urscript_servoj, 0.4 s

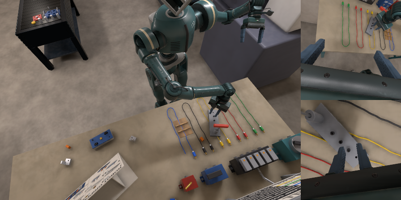R joints 77 7 -91 71 -113 93 134, 519 -36 68, 11 -24 -96, -93 -36 -1, 26. L joints -12 60 53 133 -80 91 10, 343 340 321, 58 -45 -68, -42 -88 23, 110. Torso joints 487. Base. Camera 700 -552 1025, -45 22 -87, 55 83 -7
servoj([1.3358, 0.1224, -1.5929, 1.2363, -1.9769, 1.6235, 2.3387]) # right
rq_move(195) # right
servoj([-0.2046, 1.0425, 0.9212, 2.3259, -1.3977, 1.5863, 0.1786]) # left
rq_move(0) # left
set_torso([0.487])
set_base([0.000, 0.000, 0.0000])

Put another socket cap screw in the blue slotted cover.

servoj([1.3375, 0.0686, -1.5932, 1.1616, -1.9799, 1.6163, 2.3218]) # right
rq_move(188) # right
servoj([-0.2045, 1.0415, 0.9213, 2.3252, -1.3970, 1.5862, 0.1773]) # left
set_base([0.000, 0.000, 0.0001])
